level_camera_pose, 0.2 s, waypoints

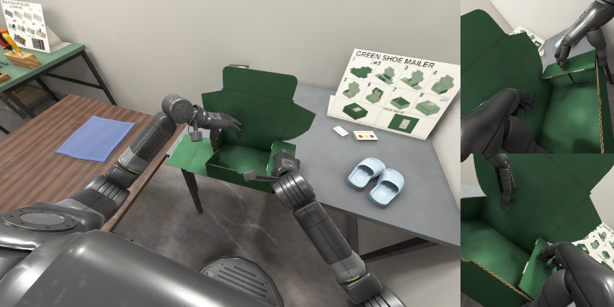R 150 534 339, 1 97 26, 23 -25 94, 85, tips 13 0 125, 21 99 125, 4 101 124, -13 91 121, -27 92 108. L -15 498 447, 16 98 6, -92 17 -36, 85, tips 15 3 125, 21 -97 125, 4 -97 125, -12 -97 122, -27 -94 107. Base. Head 20 51. Camera 624, 0 79 62, 100 1 0
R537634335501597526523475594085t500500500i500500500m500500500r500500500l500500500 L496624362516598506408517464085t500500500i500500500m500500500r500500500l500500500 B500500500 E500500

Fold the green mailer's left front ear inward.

R538637334500598522523479595069t502515501i500489502m500490501l500502499 L502629362516598507409517462085m500499500l499497499 E501499
